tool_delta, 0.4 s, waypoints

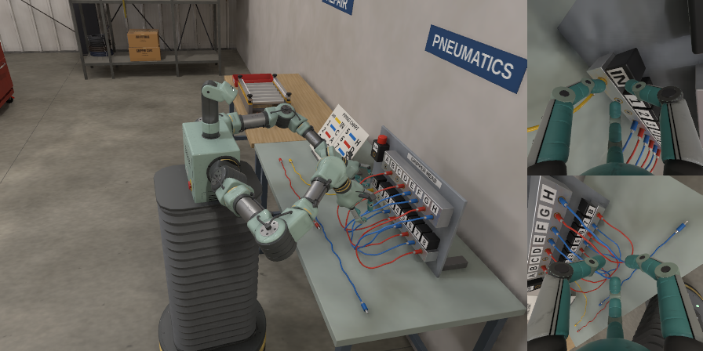R 359 785 1062, 59 79 18, -76 61 -23, 32, tips 0 -24 146, 21 12 147, -20 12 147. L 515 969 1567, 83 56 8, 55 -83 10, 32, tips 0 24 147, 21 -12 146, -21 -12 147. Base. Camera 1112, 2 52 85, 100 -4 0

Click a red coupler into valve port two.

R500500500500500500499t500500501i500500500m500500500 L518486462492452533500t500500500i500500500m500500500 B500500500
